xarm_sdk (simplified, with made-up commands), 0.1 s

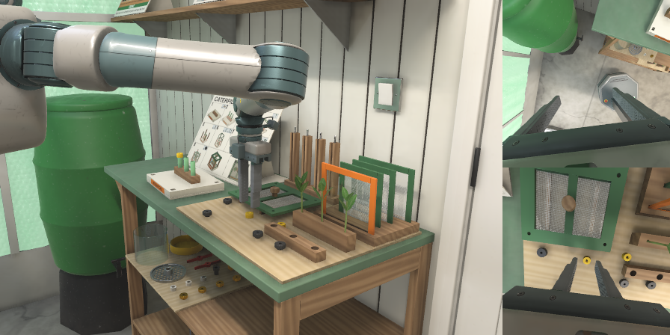R 477 -428 57, 0 0 -100, -43 -90 0, 44. L 397 418 339, 0 0 -100, 0 -100 0, 128. Base. Camera -484 -1012 456, 83 50 -26, 52 -86 0
right.set_servo_cartesian([477.3, -427.9, 56.7, -179.9, 0.2, -25.3])
right.set_gripper_position(290)
left.set_servo_cartesian([396.9, 418.3, 339.0, -180.0, 0.1, 0.0])
left.set_gripper_position(850)
base.move(0.0, 0.0, 0.0)

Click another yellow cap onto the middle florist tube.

right.set_servo_cartesian([475.7, -430.0, 54.4, -180.1, 0.1, -25.4])
left.set_servo_cartesian([396.9, 418.5, 338.8, -180.0, 0.1, 0.0])
